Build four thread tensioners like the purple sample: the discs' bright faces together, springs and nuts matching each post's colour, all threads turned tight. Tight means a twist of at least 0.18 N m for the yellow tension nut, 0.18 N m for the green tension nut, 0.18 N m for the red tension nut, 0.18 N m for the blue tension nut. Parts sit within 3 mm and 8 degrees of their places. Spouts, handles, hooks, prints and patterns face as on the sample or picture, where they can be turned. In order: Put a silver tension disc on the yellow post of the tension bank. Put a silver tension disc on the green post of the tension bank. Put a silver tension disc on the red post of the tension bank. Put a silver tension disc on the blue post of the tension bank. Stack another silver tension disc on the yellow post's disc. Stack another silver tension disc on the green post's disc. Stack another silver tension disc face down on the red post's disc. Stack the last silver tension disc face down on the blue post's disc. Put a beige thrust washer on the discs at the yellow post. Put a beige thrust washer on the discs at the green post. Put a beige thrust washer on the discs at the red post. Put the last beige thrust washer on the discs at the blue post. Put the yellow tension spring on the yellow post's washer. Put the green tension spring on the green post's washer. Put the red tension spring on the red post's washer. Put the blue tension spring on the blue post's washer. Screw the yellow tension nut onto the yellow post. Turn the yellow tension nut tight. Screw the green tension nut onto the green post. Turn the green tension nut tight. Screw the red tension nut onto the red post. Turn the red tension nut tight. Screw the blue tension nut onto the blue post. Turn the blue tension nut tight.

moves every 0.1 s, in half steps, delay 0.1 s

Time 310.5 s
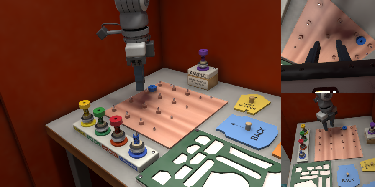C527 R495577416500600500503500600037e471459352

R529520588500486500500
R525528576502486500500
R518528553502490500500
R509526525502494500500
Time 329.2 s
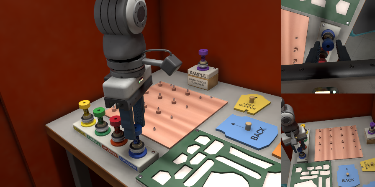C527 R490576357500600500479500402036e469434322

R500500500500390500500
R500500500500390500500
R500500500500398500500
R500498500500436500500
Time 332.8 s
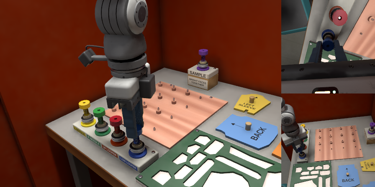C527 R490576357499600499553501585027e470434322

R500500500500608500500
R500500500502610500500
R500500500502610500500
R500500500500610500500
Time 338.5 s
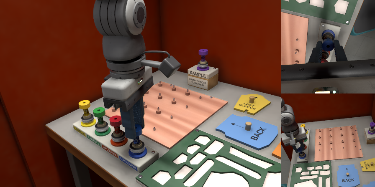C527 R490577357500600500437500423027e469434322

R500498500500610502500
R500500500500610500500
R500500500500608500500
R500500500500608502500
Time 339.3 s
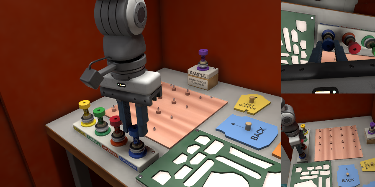C527 R490577357500600499428501569027e470434323

R500500500500610500500
R500500500500610500500
R500498500502610500500
R500500500502610500500
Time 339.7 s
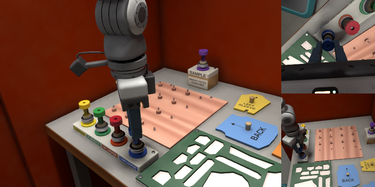C527 R490577357499600499503501600027e470434322

R500500500500610500500
R500500500500610500500
R500500500502610500500
R500500500502610500500
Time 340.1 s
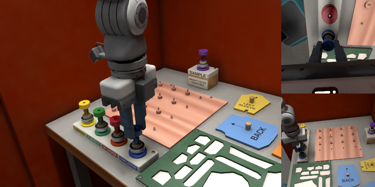C527 R490577357499600500576501565027e470434322

R500498500500608500500
R500500500500608500500
R500500500500602500510
R500498500500564500500
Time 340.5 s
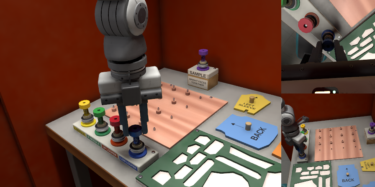C527 R490577357499600500599501489027e470434322

R500498500500522500500
R500500500500504500500
hold
R500500500
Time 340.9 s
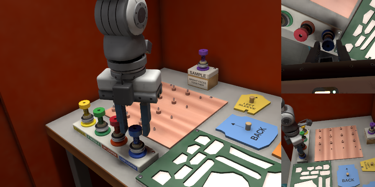C527 R490577357499600500595501470037e470434322

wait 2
R500500500500454500500
R500500500500408500500
R500500500500392500500
R500500498500390500500
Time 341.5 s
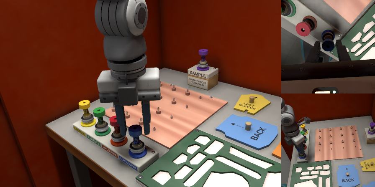C527 R490577357499600500599501514037e470434322

R500500498500390500500
R500498500500390500500
R500498500500390500500
R500500500500390500500
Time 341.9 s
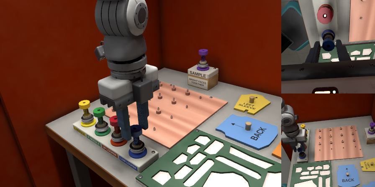C527 R490577357499600500556501583037e470434322

R500500500500390500500
R500500500500390500500
R500500500500392500500
R500500500500392500500
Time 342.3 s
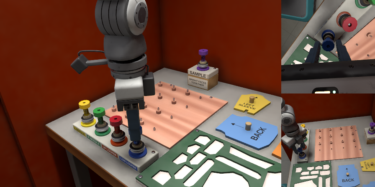C527 R490577357499600499477500597037e470434322

R500500500500390500500
R500500500500390500500
R500500500500390500500
R500500500500390500500
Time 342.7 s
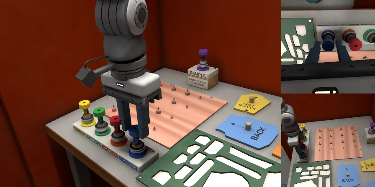C527 R490577357499600499413500549037e470434322

R500498500500390500500
R500498500500392500500
R500500500502392498500
R500500500502390498500
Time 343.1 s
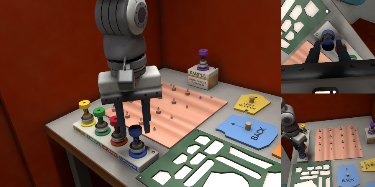C527 R490577357500600499405500469037e470434322

R500500500500390500500
R500500500500390500500
R500500500500390500500
R500498498500390498500
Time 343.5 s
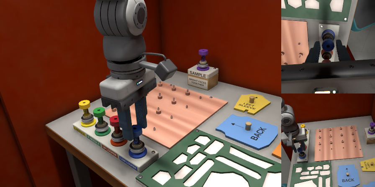C527 R490577357500600500459500409037e470434322

R500498500500390498500
R500500500500392500500
R500500500500392500500
R500500500500398500500
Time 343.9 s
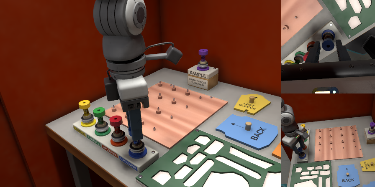C527 R490577357500600500539500408037e470434322

R500500500500436500500
R500500500500478500500
R500500500500496500500
R500500500500500500480
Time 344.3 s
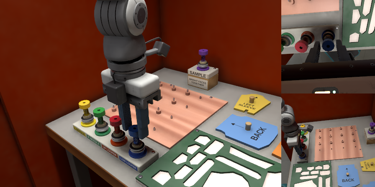C527 R490577357499600500572501430037e470434322

hold
hold
hold
hold
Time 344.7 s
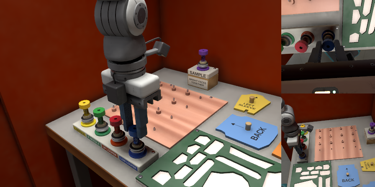C527 R490577357500600500572501430027e470434322

hold
R500498500500508500500
R500498500500544500500
R500498500500584500500
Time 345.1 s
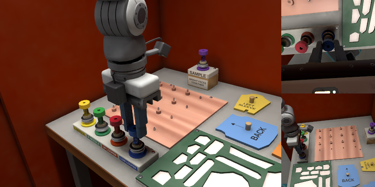C527 R490577357500600500561500421027e470434322

R500498500500600500500
R500498500500604500500
R500498500500606500500
R500498500500606500500
